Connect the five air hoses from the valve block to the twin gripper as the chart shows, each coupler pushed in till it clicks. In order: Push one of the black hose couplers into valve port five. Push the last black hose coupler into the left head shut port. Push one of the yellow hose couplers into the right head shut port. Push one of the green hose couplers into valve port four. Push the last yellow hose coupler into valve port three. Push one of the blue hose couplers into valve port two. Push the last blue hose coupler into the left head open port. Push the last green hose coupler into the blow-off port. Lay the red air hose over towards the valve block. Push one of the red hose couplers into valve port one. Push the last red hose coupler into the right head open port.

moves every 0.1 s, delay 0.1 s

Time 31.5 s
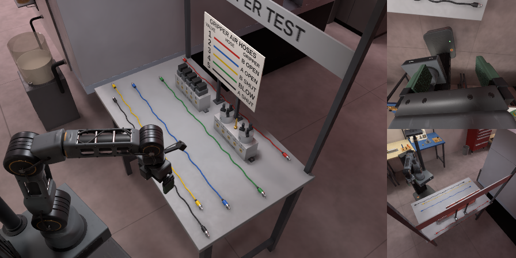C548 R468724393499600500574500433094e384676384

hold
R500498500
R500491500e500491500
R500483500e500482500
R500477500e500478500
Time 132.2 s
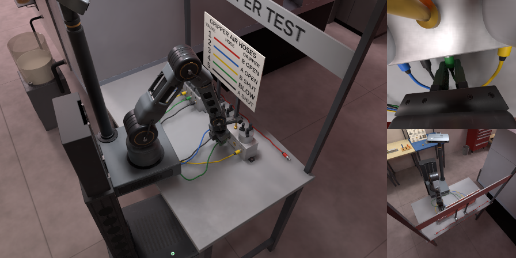C548 R530795492513599509554501416016e491668475

R518499510
R515500509
hold
R513499508
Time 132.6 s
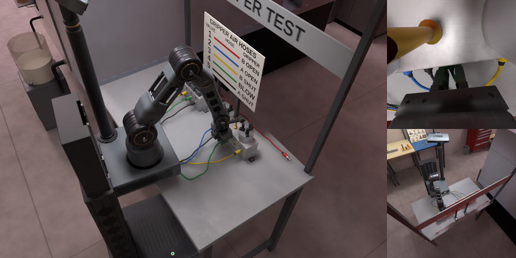C548 R531795493512599509554501416016e492669476

hold
R511499507
R506499504
R500499500
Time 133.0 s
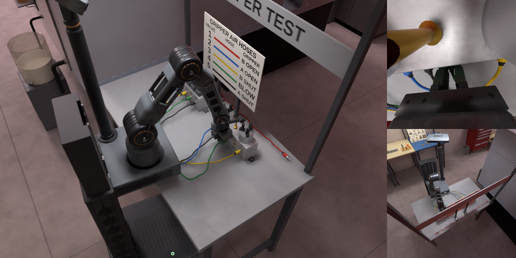C548 R531795493513599509554501416016e491669476

R499499499
R499499499501500499516
hold
R499499500500500499500
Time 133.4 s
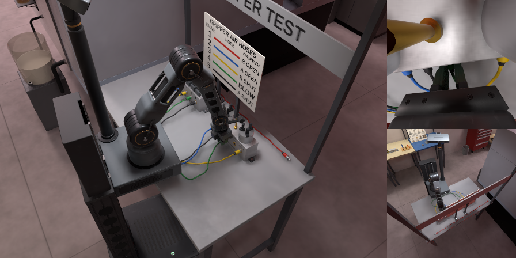C548 R531795493514598510554501416016e491669476

hold
hold
R500499500500500500500
hold
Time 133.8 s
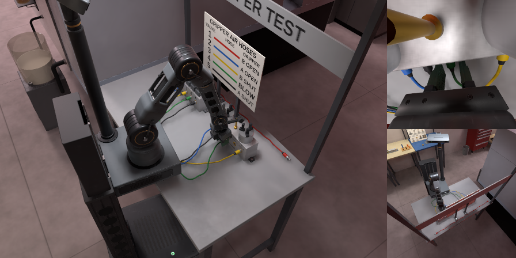C548 R531795493515598510554500416032e491668476

hold
hold
R493490495
R485478490
R479468485500501500500
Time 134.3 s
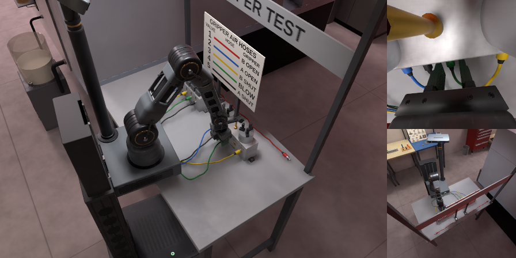C548 R529792491515598510554500416032e486665473

R479463481500504500500
R488465477500510500500
R497470475500515501500
R505477476499518501500
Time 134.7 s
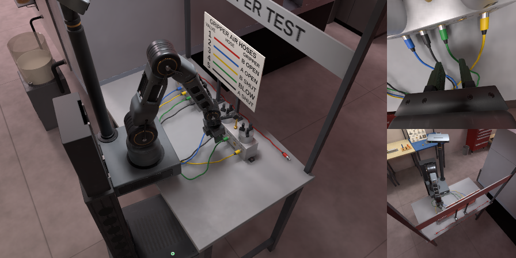C548 R522776482516598509545500411032e468656465

R510481478499519501500
R512483479500518500500
R512484480500518500500
R512484480500518500500
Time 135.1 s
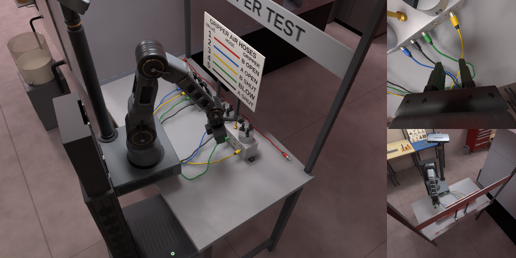C548 R526768473517598504519501402032e463654461

R512484480499518500500
R512484480499518500500
R512485480500518500500
R513485480500518500500
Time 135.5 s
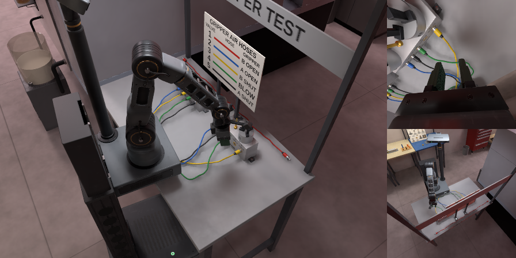C548 R532760463517598498488500401032e461654460

R514485482500518500500
R516485485500518500500
R520486487500518500500
R525488490500518500500
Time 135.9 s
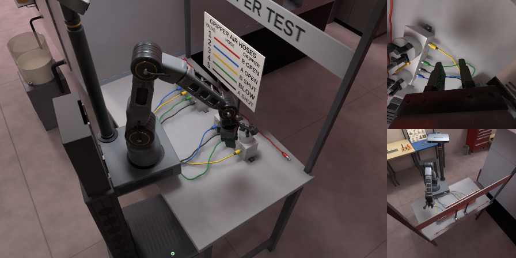C548 R539754456516599494461501408032e463654459

R530489495500518500500
R538492504499516500500
R544495512499514500500
R547499518500511500500
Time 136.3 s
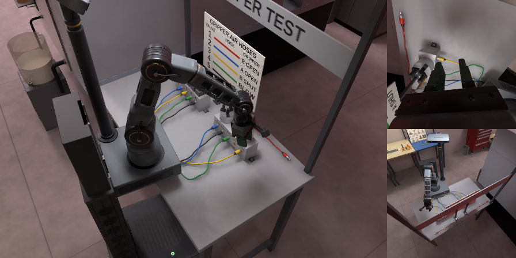C548 R553750456514598490442500419032e476658460

R546501522501509500500
R545502524500508499500
R545502524500507499500
R546502523500507500500
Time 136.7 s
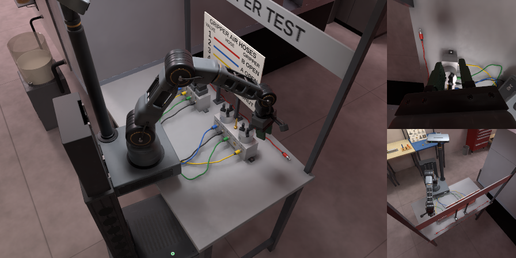C548 R576750467512599488430500429032e493668464

R546503522500508500500
R545505523500507499500
R543509522500507499500
R535522518501506499500
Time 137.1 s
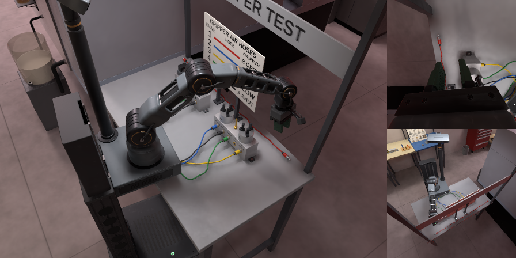C548 R595753477510598486421499438032e509685470

R525537513501504499500
R514546507
R505550503
R501551500
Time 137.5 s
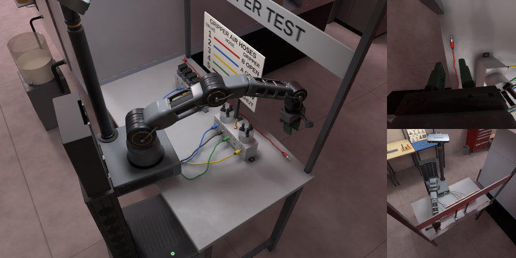C548 R603771481510599486419500441032e517700473

R500550500
R500543500500500500500
R500533500
R500518500
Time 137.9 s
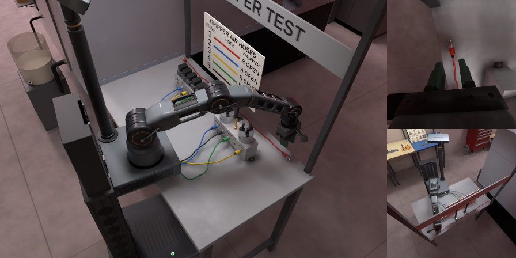C548 R603790481510599486419500441032e521709473

hold
hold
hold
hold
R498511501500502500500
